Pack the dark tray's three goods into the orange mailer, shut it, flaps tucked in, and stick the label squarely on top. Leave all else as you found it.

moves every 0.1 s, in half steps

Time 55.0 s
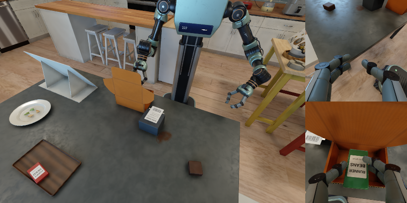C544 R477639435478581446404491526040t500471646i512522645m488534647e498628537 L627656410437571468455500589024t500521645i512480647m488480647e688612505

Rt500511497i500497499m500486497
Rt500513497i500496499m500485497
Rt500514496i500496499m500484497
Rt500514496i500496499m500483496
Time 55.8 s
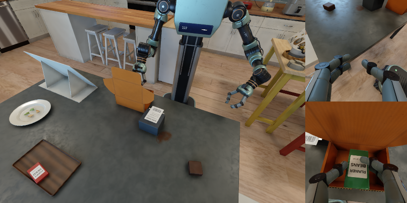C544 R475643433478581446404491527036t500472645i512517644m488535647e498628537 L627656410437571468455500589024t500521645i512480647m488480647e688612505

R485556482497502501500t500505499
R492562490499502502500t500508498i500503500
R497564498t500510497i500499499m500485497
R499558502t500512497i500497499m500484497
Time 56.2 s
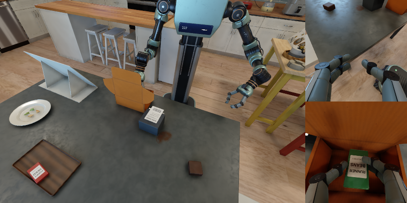C544 R473657430477581446404491528039t500472646i512520645m488535647e501629537 L627656410437571468455500589024t500521645i512480647m488480647e688612505

R501548503t500513496i500496499m500483496
R501538503t500514496i500496499m500482496
R499528502
R499522502t500509498i500502501m500485497
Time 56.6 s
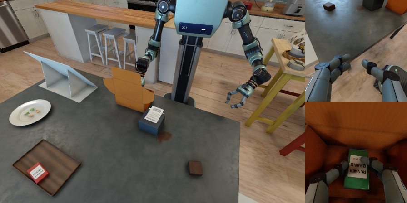C544 R473666430477581446404491528036t500472645i512516644m488535647e503630539 L627656410437571468455500590024t500521645i512480647m488480647e688612505

R501516503t500504499m500491499
R501508503t500501500i500501500m500498500
Rt500499500m500501500
Rt500498500i500501500m500502500
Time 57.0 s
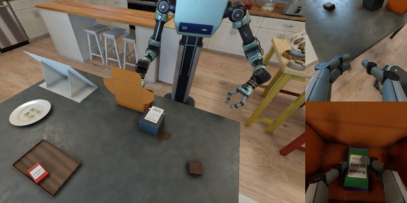C544 R473668430476581446404491528040t500470646i512518644m488536647e504630539 L627656410437571468455500590024t500521645i512480647m488480647e688612505

Rt500497500i500504500m500503500
Rt500494500i500508501m500505500
Rt500488500i500520502m500512500
Ri500519502m500508500
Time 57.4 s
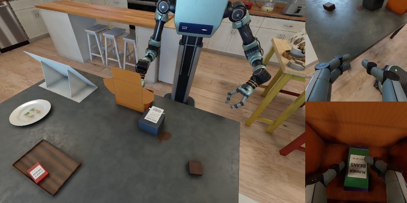C544 R473668430477581446404491528058t500462646i512530646m488544647e504630539 L627656410437571468455500589024t500521645i512480647m488480647e688612505

Ri500515501m500503500
Rm500497500
Ri500504500m500496500
hold
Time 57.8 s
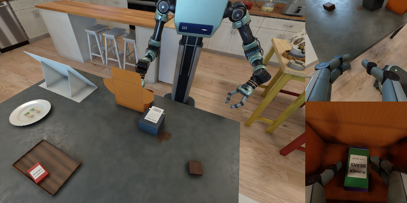C544 R473668430477581446404491528067t500458646i512541646m488543647e504630539 L627656410437571468455500590024t500521645i512480647m488480647e688612505

hold
R501474505
R504450509
R503430514
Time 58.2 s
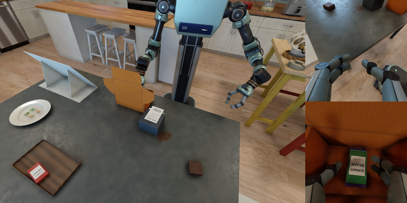C544 R473661431477581446404491528067t500458646i512542646m488542647e503630539 L627656410437571468455500590024t500521645i512480647m488480647e688612505

R500418516t500495500i500504500m500504500
R486416515501504498500t500487500i500513500m500512500
R470420515501506498500t500482500i500518500m500517500
R447428515504510498500i500514500
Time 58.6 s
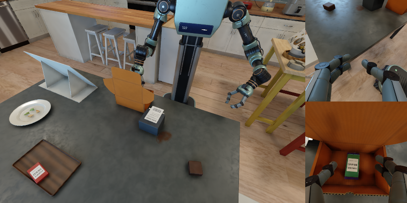C544 R469644434475581447405491531095t500443646i512555647m488555647e495627539 L627656410437571468455500590024t500521645i512480647m488480647e688612505

R427434517508514495500
R418438520510516495500
R416440524511518493500
R418444527512520491500
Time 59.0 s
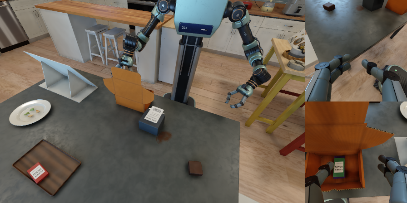C544 R452631438473586456409493542103t500439646i512559647m488559647e475616536 L627656410437571468455500590024t500521645i512480647m488480647e688612505

R414442530513520489500
R414446530512520488500
R414448530510522487500
R413450527507522485500
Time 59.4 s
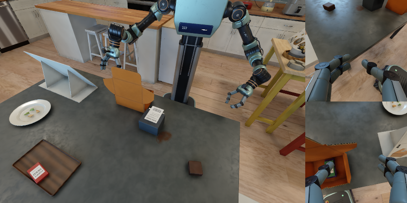C544 R433620445476592468417497555104t500439646i512560647m488560647e459601535 L627656410437571468455500590024t500521645i512480647m488480647e688612505

R414450525502522485500
R430460519497518489500
R451472512497514493500
R474486508
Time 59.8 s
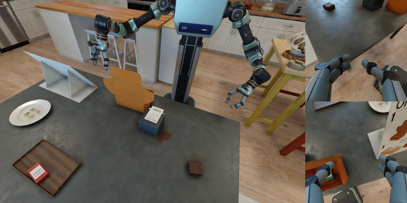C544 R420613448479593470424504565104t500439646i512560647m488560647e452591536 L627656410437571468455501590024t500521645i512480647m488480647e688612505

R493494503500502500500
hold
hold
hold
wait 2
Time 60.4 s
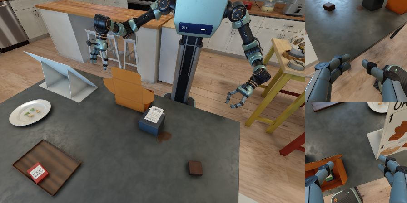C544 R419613448479593470424504565104t500439646i512560647m488560647e452590536 L627656410437571468455500590024t500521645i512480647m488480647e688612505

R503500502
hold
hold
hold
B501498502
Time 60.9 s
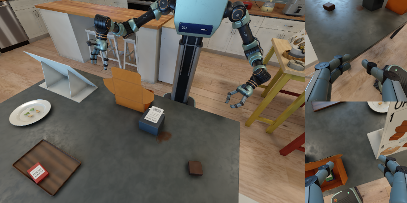C544 R420613448479593470424504565104t500439646i512560647m488560647e452591536 L627656410437571468455500589024t500521645i512480647m488480647e688612505

B505492507
B511484515
B517476523
B523468531
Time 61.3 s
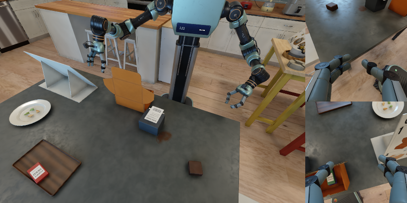C544 R417613436480593469421503561104t500439646i512560647m488560647e446591527 L626656409438570465451500587024t500521645i512480647m488480647e683612506

B528461537
B532456543
B536450549
B538447552
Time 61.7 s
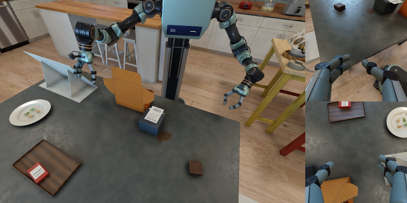C544 R411613405485593467413504550104t500439646i512560647m488560647e428591501 L622656406444571457440500580024t500521645i512480647m488480647e666612510

B540446553
B542444555
B541445555
B540446554
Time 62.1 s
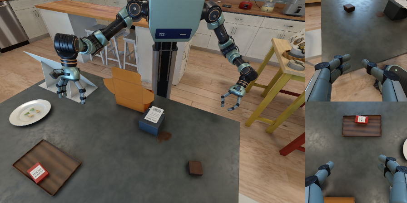C544 R409614366490593465406504535104t500439646i512560647m488560647e412591464 L617656402452571448427500569024t500521645i512480647m488480647e645612512

B537450549
B534453546
B530459541
B525465534
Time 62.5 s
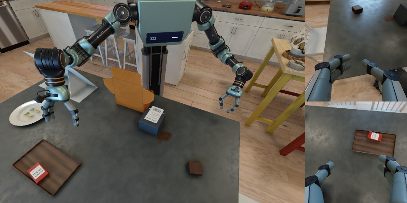C544 R413614335495593464403504523104t500439646i512560647m488560647e402591432 L614655398459571443419501559024t500521645i512480647m488480647e627612511

B520472527
B514480519
B508489511
hold
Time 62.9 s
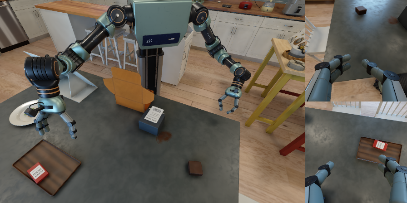C544 R415614324497593464402504518104t500439646i512560647m488560647e399590417 L614656396462571441416501555024t500521645i512480647m488480647e619612509

hold
hold
hold
hold
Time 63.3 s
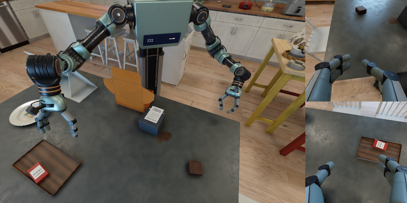C544 R416613325497593463402504518104t500439646i512560647m488560647e399591417 L614656397462571440416500555024t500521645i512480647m488480647e619612509

hold
hold
hold
R487512494495506504500
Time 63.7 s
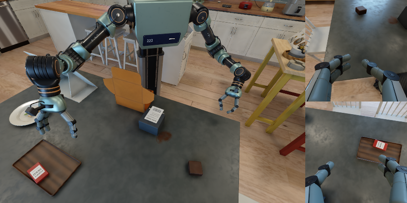C544 R416613324496593463402503518104t500439646i512560647m488560647e399591416 L614656397462571441416500555024t500521645i512480647m488480647e619612509

R470532484490512508500
R453552474486516512500
R439562470481520516500
R432568473480522518500
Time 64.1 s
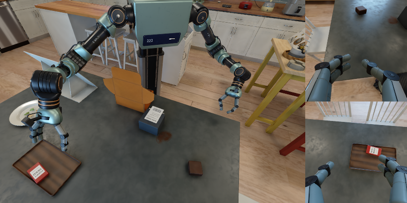C544 R404625318482587455405497531104t500439646i512560647m488560647e400594419 L614656397462571441416500555024t500521645i512480647m488480647e619612509

R430568476477522519500
R431568479478520517500
R430570484480518514500
R432574489482516510500
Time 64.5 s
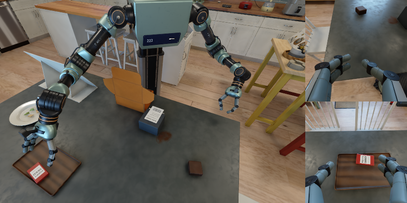C544 R389641313466578447411492545104t500439646i512560647m488560647e402600423 L614656397462571441416500555024t500521645i512480647m488480647e619612509

R435570496485514505500
R448558501489510503500
R463538503
R481520505
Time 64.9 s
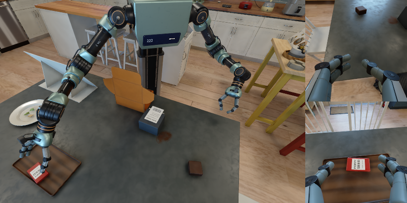C544 R379652313462574444414494550104t500439646i512560647m488560647e403603425 L614656397462571441416501555024t500521645i512480647m488480647e619612509

hold
R501498503
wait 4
R500496500
hold
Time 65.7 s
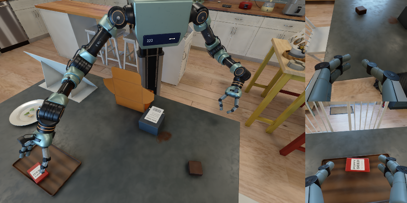C544 R379652312462573444414494550104t500439646i512560647m488560647e403603425 L614656397462571441416500555024t500521645i512480647m488480647e619612509

hold
hold
R493520496
R484542488
R482554487497502501500
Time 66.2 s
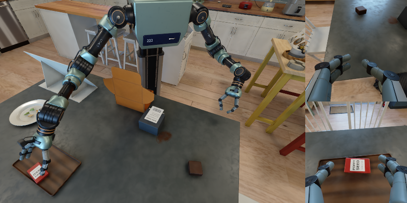C544 R377657311462574444414494550104t500439646i512560647m488560647e406604423 L614656397462571441416501555024t500521645i512480647m488480647e619612509

R484552488
R490544494
R496536500
R499532502
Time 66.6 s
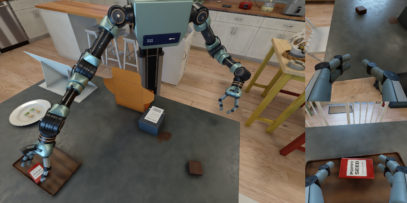C544 R375666309461573444414494551104t500439646i512560647m488560647e412606418 L614656397462571441416500555024t500521645i512480647m488480647e619612509

R501526503
R501514503
hold
hold
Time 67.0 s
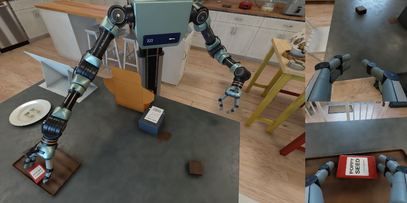C544 R375671309461573443414494551104t500439646i512560647m488560647e414606417 L614656397462571441416500555024t500521645i512480647m488480647e619612509

Rt500506500i500496500m500497500
Rt500514500i500488500m500489500
Ri500488500
Ri500488500m500489500
R500500500t500497500i500501500m500499500
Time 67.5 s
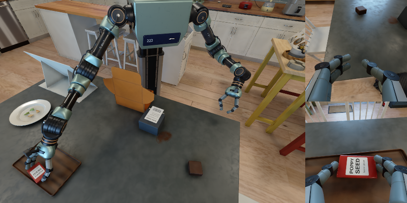C544 R375671309461573444414494551083t500450646i512548647m488554647e414606417 L614656397462571441416500555024t500521645i512480647m488480647e619612509

Rt500498500i500498500m500495500
Rt500505501i500495500m500491501
Rt500512501i500489500m500487501
Rt500511500
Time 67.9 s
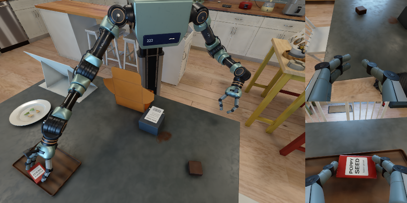C544 R375671309461573444414493551081t500450646i512543647m488553647e414606417 L614656397462571441416500555024t500521645i512480647m488480647e619612509

Rt500515498i500489499m500482499
Rt500515498i500492499m500480499
Ri500493499m500478499
Rt500515499i500495499m500477499
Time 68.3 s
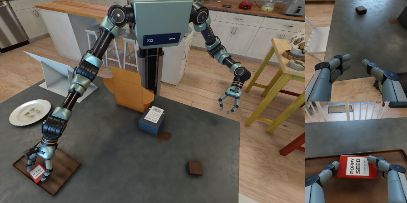C544 R375671309461573444414493551073t500452646i512532646m488553646e414606417 L614656397462571441416500555024t500521645i512480647m488480647e619612509

hold
Rm500478499
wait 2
R499482502
R501462503500498500500
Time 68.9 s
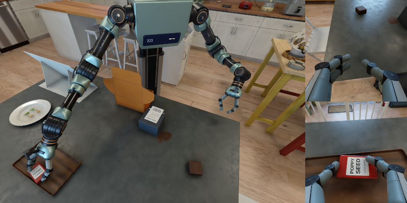C544 R375670309461573444414493551072t500452646i512529645m488553646e414606417 L614656397462571441416500555024t500521645i512480647m488480647e619612509

R506442501502496501500
R516432500503496502500
R535426500510492503500
R552426503513488506500
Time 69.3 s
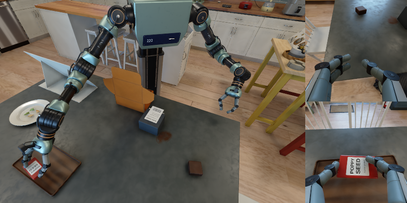C544 R379657309462574445412490547072t500452646i512529645m488553646e409604420 L614656397462571441416501555024t500521645i512480647m488480647e619612509

R559426507515486507500
R561426511516486508500
R559428515515488507500
R556432515511488505500
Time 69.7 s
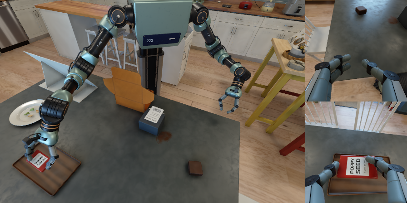C544 R392642311463578450409481537072t500452646i512529645m488553646e408603420 L614656397462571441416500555024t500521645i512480647m488480647e619612509

R546444514508490502500
R532460512506492501500
R516480508
hold
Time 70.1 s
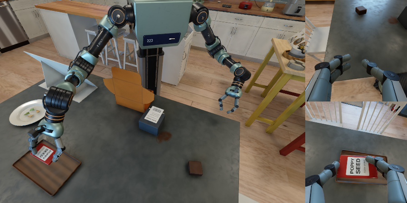C544 R399634313465580451408478531072t500452646i512529645m488553646e408603419 L614656397462571441416500555024t500521645i512480647m488480647e619612509

hold
hold
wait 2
R499492502e500494500 L501492503e499496497
R499480502e500482500 L499480502e499484497
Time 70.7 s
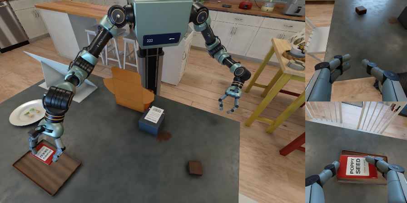C544 R399633313465580451407478531072t500452646i512529645m488553646e408602419 L614655397462571441416500555024t500521645i512480647m488480647e619611509

R500466504e501468498 L499468502e498470496
R500454504e501460498 L501456503e499460497
R501446503e499456497 L501448503e504454498
R501446503e500456496 L501448503e503456499
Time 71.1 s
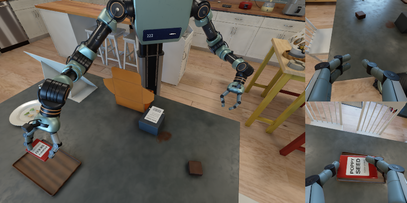C544 R399624313465580451407478531072t500452646i512529645m488553646e407594419 L614646397462571441416500555024t500521645i512480647m488480647e620603509

R501450503e502458497 L501452503e501458498
R499454502e501458498 L501454503e499460497
R499458502e503460499 L499458502e498462496
R501460503e503462499 L499460502e498464496
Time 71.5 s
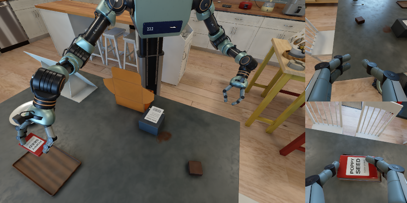C544 R399616313465580451407478531072t500452646i512529645m488553646e407585419 L614638397462571441416500555024t500521645i512480647m488480647e620594509

R501456503e503460499 L501456503e499460497
R501456503e504460498 L501458503e499460497
R501456503e503458499 L501458503e498460496
R499456502e503458499 L499456502e498460496
